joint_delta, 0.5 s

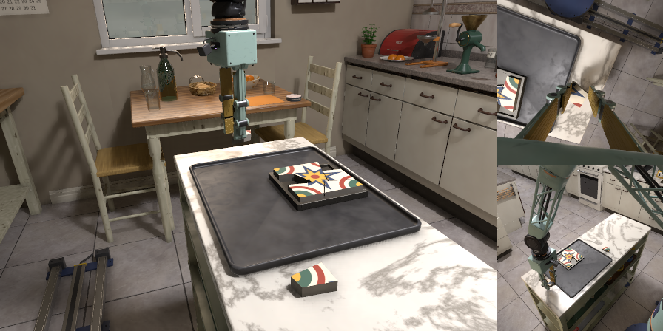R joints -27 43 113 1 24 15, 661 327 85, 0 0 -100, -20 98 0, 45. Torso joints 220. Camera 435 -531 365, 27 88 -40, 95 -31 -4

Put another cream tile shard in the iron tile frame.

R576495523500483065494
